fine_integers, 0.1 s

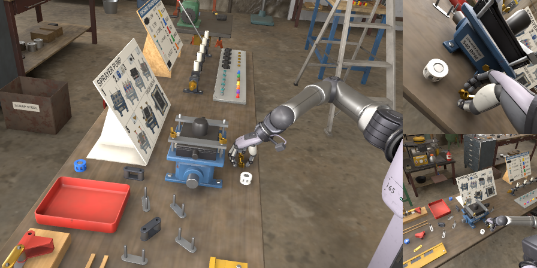R 423 -309 12, 0 0 -100, 95 -32 0, 27, tips 12 20 104, 20 59 105, 5 59 105, -8 34 53. Base. Camera 805 552 677, -23 -82 -52, -97 22 8
42297,-30851,1233,25462,18365,-21,2683,1202,1955,10437,2019,5901,10542,520,5895,10540,-828,3385,5344,0,0,0

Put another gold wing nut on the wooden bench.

42320,-30850,4288,25463,18365,-20,2747,1215,1883,10440,2014,5968,10543,518,5936,10548,-826,3392,5486,3,5,0
